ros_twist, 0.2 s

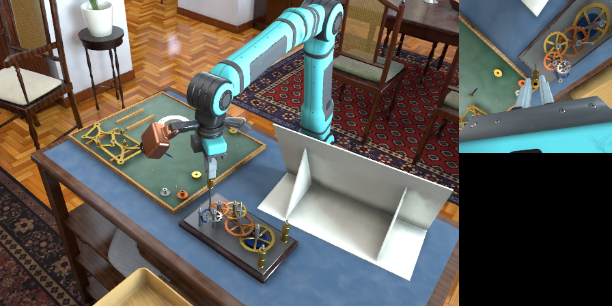R 773 -18 146, 0 0 -100, 58 81 0, 16. Base. Camera 1415 454 820, -66 -43 -61, -56 83 3

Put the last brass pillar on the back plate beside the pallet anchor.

twist: {linear: {x: -0.001, y: -0.001, z: -0.023}, angular: {x: 0.00, y: 0.00, z: 0.00}}
gripper: {position: 0.000}
cmd_vel: {linear: {x: 0.000, y: 0.000}, angular: {z: 0.00}}
